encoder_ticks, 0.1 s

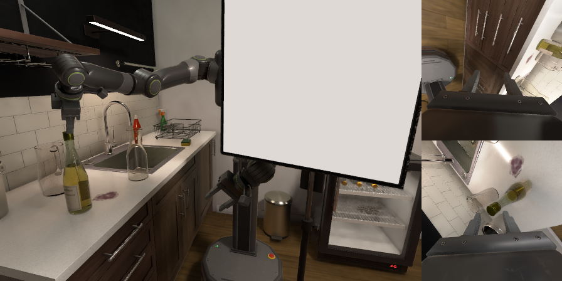R joints 70 28 27 -20 -111 19, 641 -513 1241, -34 -54 -77, 53 57 -63, 50. L joints 34 -7 53 43 -86 17, 548 -37 971, -14 -71 -69, 20 -70 68, 55. Torso joints 936. Camera 1213 131 1359, -94 -26 -24, -26 96 -1
2841,2372,2357,1815,781,2263,50,2437,1966,2651,2536,1067,2239,55,936

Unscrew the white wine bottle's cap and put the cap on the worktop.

2856,2391,2337,1868,782,2357,50,2437,1966,2651,2536,1067,2239,55,936
